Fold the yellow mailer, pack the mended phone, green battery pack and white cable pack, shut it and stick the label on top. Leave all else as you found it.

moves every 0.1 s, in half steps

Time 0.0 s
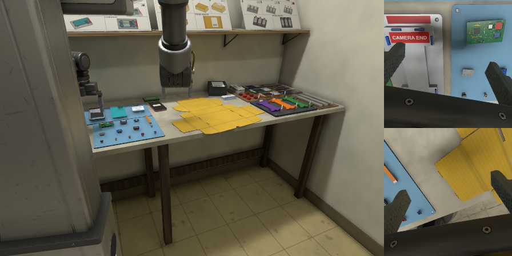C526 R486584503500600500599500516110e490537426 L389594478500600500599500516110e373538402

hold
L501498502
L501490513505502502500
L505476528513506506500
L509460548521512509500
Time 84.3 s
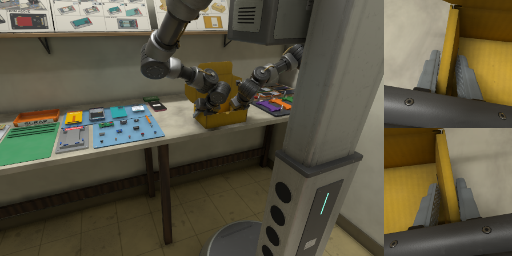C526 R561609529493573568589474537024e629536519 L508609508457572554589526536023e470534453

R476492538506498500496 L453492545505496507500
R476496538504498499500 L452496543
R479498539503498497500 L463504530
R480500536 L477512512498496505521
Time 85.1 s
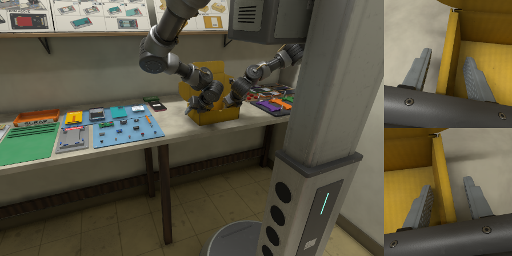C526 R554609538492572569588473539044e623533521 L501609515454571554588528539044e469529457

hold
hold
hold
R500478496 L505478496
R502452488 L509452490
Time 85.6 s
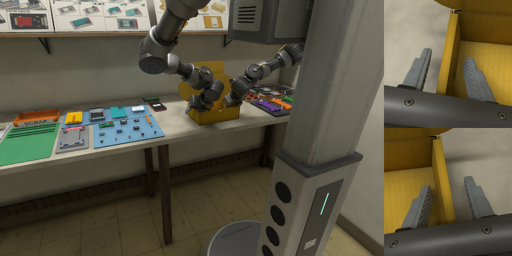C526 R554606537492572569588472539044e624534521 L502606514454571554588528538044e468530456

R509422486 L506424483
R520414486498500501515 L495414476499500498510
R548438502488502503500 L463438467494498490500
R571474517476502505531 L436472463487496479521
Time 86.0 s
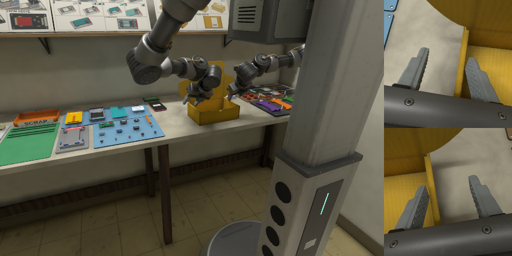C526 R561593536492576565589475539062e636538517 L498593509457575551589525538058e463536442

R579496524474502506500 L426494467487496477500
R569500522477502507500 L435498472489498478500
R559498519481502506516 L445496475493498481510
R558500520481502506500 L444500477491496482500e573564404
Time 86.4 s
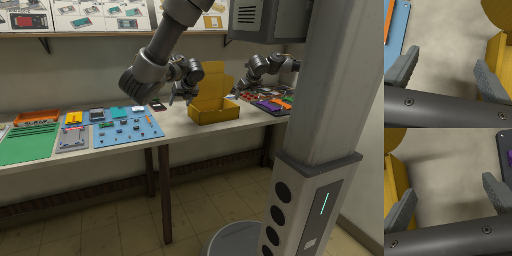C526 R574592540490585552590486542091e653548499 L486592503468584544591514538075e464546418

R555500523483502505500e494560362 L441504483491496484500e607568429
R557504524483502505515e459556359 L440508485489496483511e628562466
R549522530478504504500e416544381 L444522501488496481500e613540519
R533548539474504504500e387524429 L454546525484494476500e570514562
